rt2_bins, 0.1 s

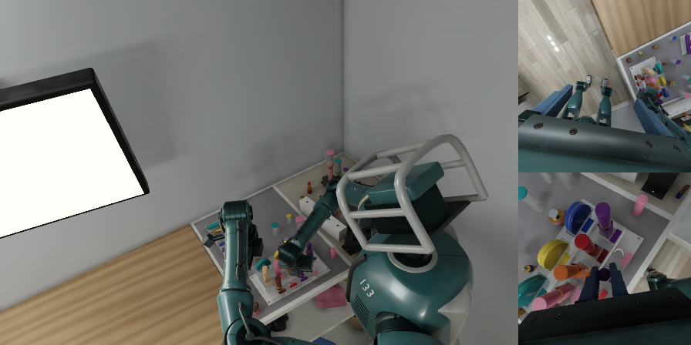R 330 -304 65, -5 -45 -89, -100 9 0, 19. L 415 -38 385, 0 0 -100, 0 -100 0, 110. Base. Camera 156 614 1253, 22 -75 -62, -98 -18 -13

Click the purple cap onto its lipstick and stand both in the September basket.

0 128 128 128 128 128 128 174 128 128 128 128 128 128 0 128 128 128
